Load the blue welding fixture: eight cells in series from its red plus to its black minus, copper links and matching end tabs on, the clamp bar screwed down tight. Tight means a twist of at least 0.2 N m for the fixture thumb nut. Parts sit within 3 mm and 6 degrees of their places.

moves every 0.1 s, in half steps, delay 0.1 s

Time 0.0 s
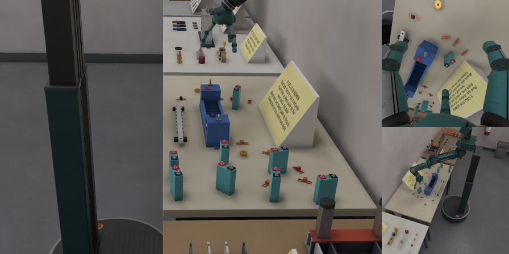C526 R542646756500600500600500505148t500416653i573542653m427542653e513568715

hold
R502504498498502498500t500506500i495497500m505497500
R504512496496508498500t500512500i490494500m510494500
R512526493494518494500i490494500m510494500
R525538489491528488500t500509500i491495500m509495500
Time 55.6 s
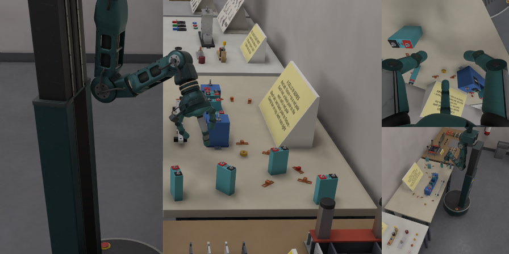C526 R515674588525596515481490598079t500452653i542524653m459524652e442644621

R459518411507544495500
R458520417509544493500
R457522427509542491500
R466520446507534491500
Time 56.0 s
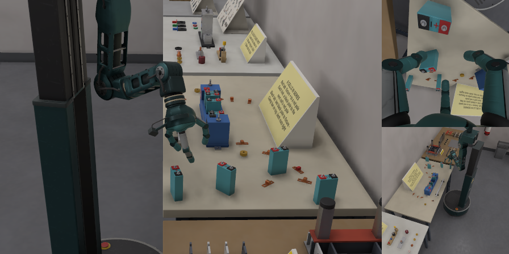C526 R508677573533593513507483598079t500452653i542524653m459524652e445644625

R475516465505524495500
R487508482502512498500
hold
hold
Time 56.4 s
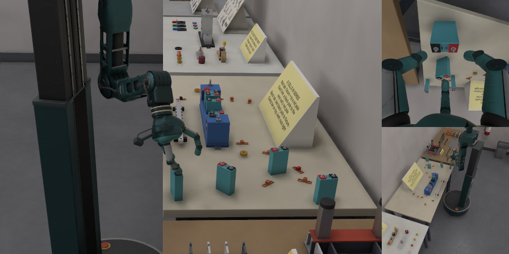C526 R504679566539591511520480596079t500452653i542524653m459524652e446644626

hold
R500520500
R500538500
R500542500
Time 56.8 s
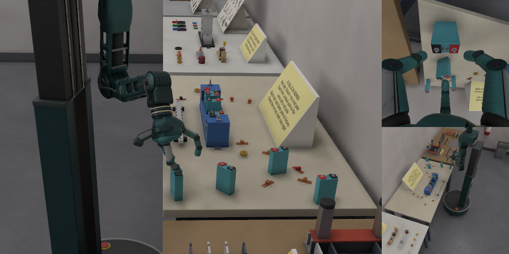C526 R504682566539592511520480596079t500452653i542524653m459524652e445643627

R500534500t500503500i497498500m502499500
R500522500t500509500i492496500m507496500
Rt500512500i489494500m510494500
R500502500t500504499i497498499m503498500
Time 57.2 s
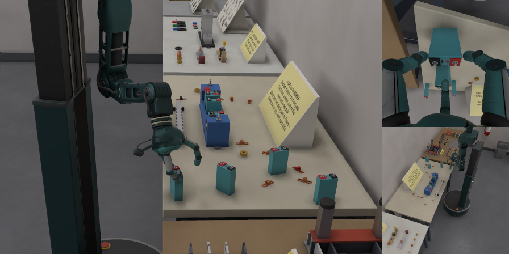C526 R504688566539591511520480596070t500457653i538522653m462522652e445643628

Rt500508498i489494497m510494498
Rt500519494i476486491m522488492
Rt500529489i464479482m533481483
Rt500529489m526485486
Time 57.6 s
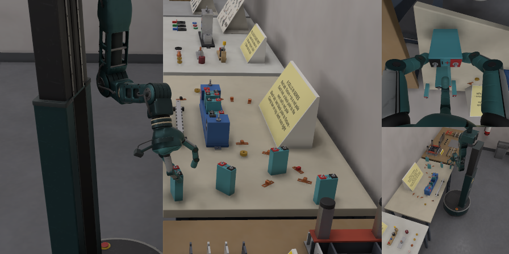C526 R504688566539592511520480596053t500460652i534520652m478513649e445643628

Rt500532488i462478481m516491491
Rt500529490i465480484m501499502
Rt500526492i469482487m494504507
Rt500522493i472484489m490506508
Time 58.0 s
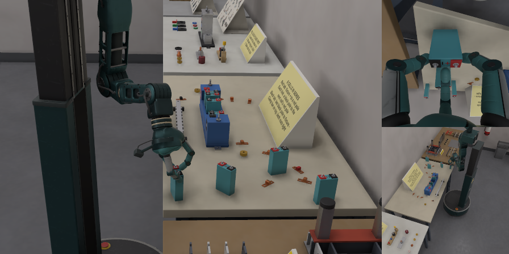C526 R504689566539591511520480596038t500462652i534520652m497502639e445643628

Rt500519495i476486492m490506506
Rt500516496i479488493m491505504
Rt500515496i481489494m493504503
hold
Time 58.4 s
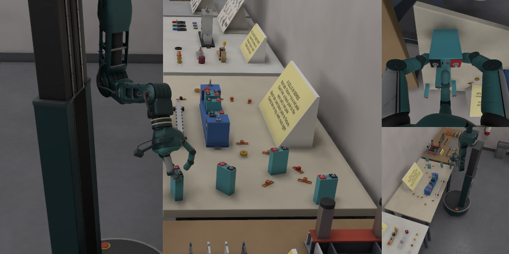C526 R504688566539591511520480596047t500461652i535520652m486508647e445643628

R498498498t500517496i479488494m499501501
Rt500518495i478487493m502499499
Rt500519495i477487492m503498498
Rt500518495
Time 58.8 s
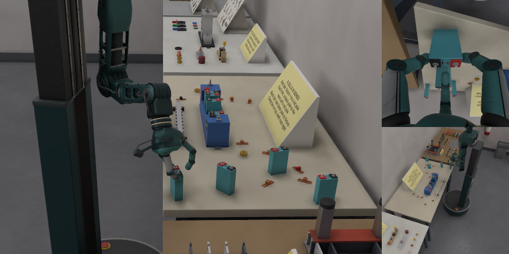C526 R503688566539591511520480596048t500461652i535520653m484509647e445643628

Ri478487493m500500499
R500488500t500516496i479488493m498501501
R500472500
R506456513500494502500
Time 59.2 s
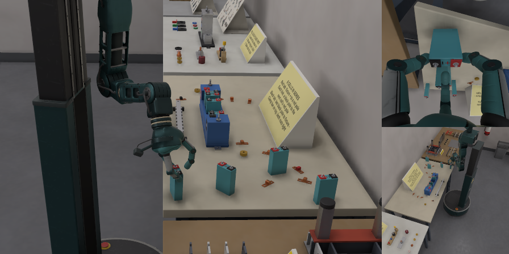C526 R503686566539591511520480596048t500461652i535520653m484509647e445643628

R517446536501482506500
R532444564501470510500
R541446589499460510500
R545450602499452506500
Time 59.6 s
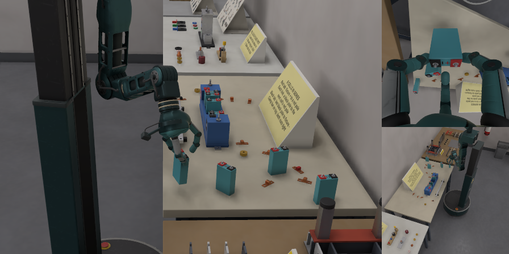C526 R509675578531594517503481598049t500461653i535520653m484509647e444644624

R544454609499448504500i480489494
R543456611498448502500
R543458611498448500500
R541460615498448498500
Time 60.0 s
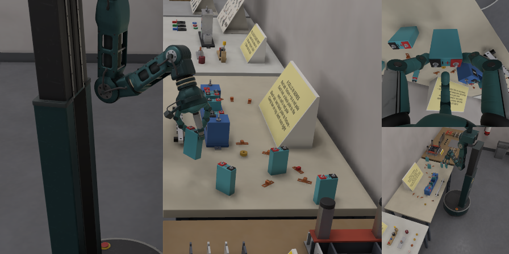C526 R518666602521595524468483593049t500461653i535520653m484509647e446644618

R542458621497448496500
R541456625499450496500
R537454630501450494500t500515496i480489494m499501501
R534454633503452492500i480489494
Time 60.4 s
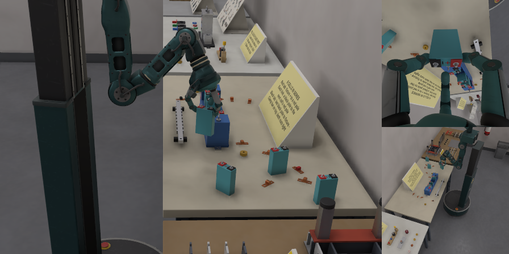C526 R526657628514595528436487576049t500461653i535520653m484509647e458644617

R530458635504456489500i481489494
R526468638507462493500
R523482642510464499500i481490494
R520502637509470505500
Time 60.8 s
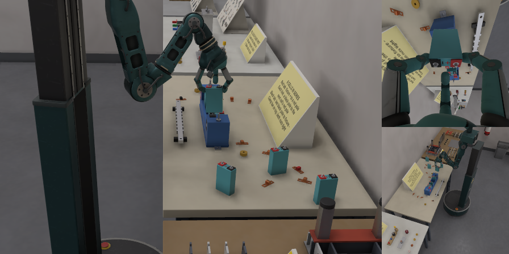C526 R531651656509593535417488554049t500461653i535520653m483510648e471643625

R519520629510476511500
R515532599510484511500
R509536559507490507500
R502530526
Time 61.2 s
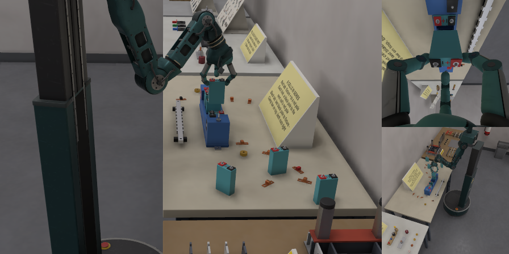C526 R534657678498592540412479542049t500461653i535520653m483510648e476640631

R499514508
R500502500
hold
hold
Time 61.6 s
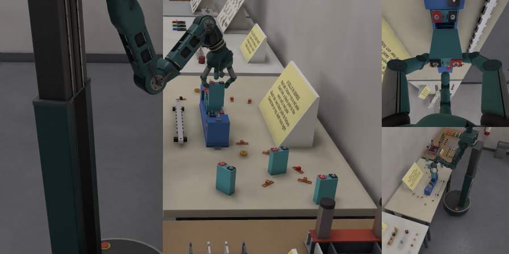C526 R533659679497591541411479541049t500461653i535520653m483510648e475640631

hold
R502500498
R501504496
R501506496500502500500
